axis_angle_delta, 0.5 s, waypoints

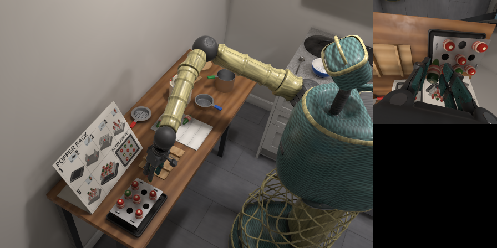R 770 108 168, 22 0 -98, 67 73 15, 32. Base. Camera 716 1006 1464, -5 -67 -74, -100 1 6

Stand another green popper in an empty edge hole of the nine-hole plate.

position: 2.6 4.4 -2.5; rotation: -0.73 -0.23 0.64 16.3; gripper: 3.0
base: 0.0 0.0 0.0
